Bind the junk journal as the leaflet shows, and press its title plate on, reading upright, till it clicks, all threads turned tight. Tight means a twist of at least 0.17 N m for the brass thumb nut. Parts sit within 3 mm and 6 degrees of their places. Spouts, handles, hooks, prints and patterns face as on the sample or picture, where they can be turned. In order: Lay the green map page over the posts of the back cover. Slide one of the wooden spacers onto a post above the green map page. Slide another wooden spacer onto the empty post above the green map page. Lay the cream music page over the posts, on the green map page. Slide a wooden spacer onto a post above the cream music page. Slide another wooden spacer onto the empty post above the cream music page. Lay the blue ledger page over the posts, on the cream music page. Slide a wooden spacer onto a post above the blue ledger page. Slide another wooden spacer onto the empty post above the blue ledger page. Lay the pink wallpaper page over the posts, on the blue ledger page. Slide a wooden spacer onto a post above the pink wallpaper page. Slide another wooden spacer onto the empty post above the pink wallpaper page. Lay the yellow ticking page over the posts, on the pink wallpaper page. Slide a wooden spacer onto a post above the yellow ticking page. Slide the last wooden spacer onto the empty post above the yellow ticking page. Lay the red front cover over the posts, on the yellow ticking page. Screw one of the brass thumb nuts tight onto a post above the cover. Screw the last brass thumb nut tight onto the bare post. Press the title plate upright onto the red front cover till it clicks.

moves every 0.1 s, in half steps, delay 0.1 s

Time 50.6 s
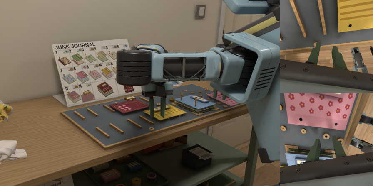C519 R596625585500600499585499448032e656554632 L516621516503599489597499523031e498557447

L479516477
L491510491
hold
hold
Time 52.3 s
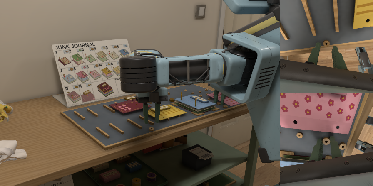C519 R596632585500600500585500447019e655558632 L513624513503599488597500523031e500558444

hold
hold
R500486500
R496470497
R481452485
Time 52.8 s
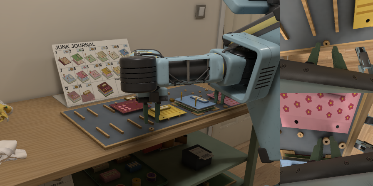C519 R596629585500600500585500447019e655556632 L513624513503599488597500523031e500558444

R461442471
R442440456e437466475
R428448443e418468463
R421456438e414476456
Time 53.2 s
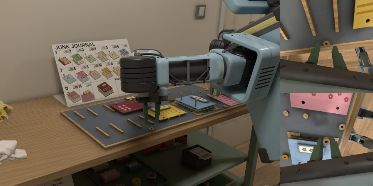C519 R585617576500600500585500447019e642549627 L513624513503599488597500523031e500559444

R418462437498498501500e419480451
R423468442
R433472448
R452482462
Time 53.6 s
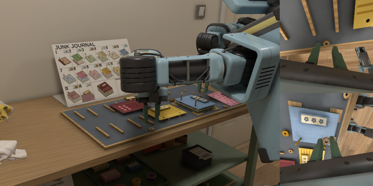C519 R568609563500600500585499448019e625546615 L513624513503599488597500523031e500558444

R470492478
R485498490
hold
hold
